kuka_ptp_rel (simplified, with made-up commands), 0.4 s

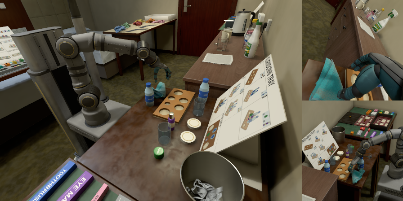R joints -41 -8 -3 114 17 40 -29, 344 287 95, 0 0 -100, 54 84 0, 61, tips 12 3 104, 17 76 105, 3 76 105. Torso joints 268. Base. Camera 687 -379 481, -44 69 -58, 86 50 -7

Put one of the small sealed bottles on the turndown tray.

PTP_REL {A1 -0.09, A2 -5.24, A3 -15.89, A4 -4.45, A5 8.50, A6 23.58, A7 -31.05}
GRIP(60.0)
